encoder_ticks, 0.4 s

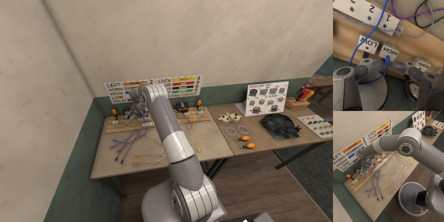R joints 2 62 8 66 -23 52 -103, 791 34 70, 14 1 -99, -12 99 0, 17, tips 0 -21 157, 30 124 157, 0 19 160, -30 125 157. Torso joints 868. Base. Camera 14 123 890, 64 -29 -71, -41 -91 0
2071,2752,2142,2800,1782,2642,877,17,0,-21,157,30,124,157,0,19,160,-30,125,157,868,0,0,2048

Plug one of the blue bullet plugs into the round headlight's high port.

2071,2754,2142,2797,1782,2643,876,6,0,-15,157,30,124,157,0,13,160,-30,125,157,868,0,0,2048
